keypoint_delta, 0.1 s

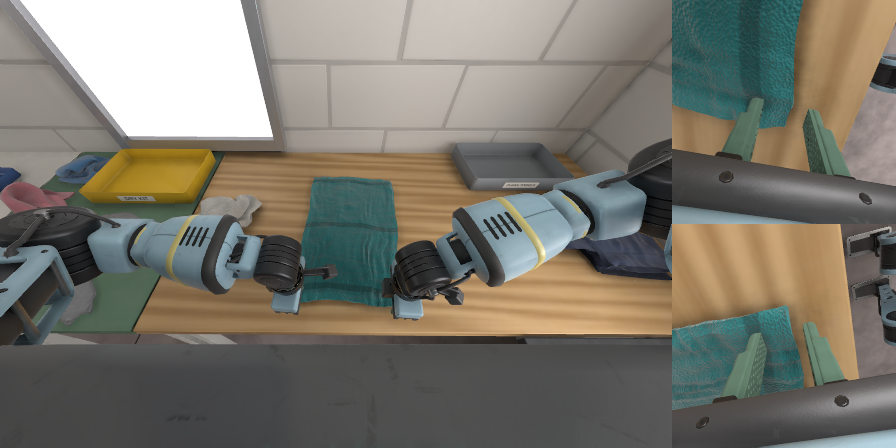R 143 540 186, 1 100 8, -7 8 -99, 36. L -95 540 197, 0 100 8, -8 8 -99, 39. Base. Head 0 52. Camera 1374, 0 79 62, 100 0 0

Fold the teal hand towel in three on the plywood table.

R501511500499500501499501501 L500511500500501501500500501 B500500500
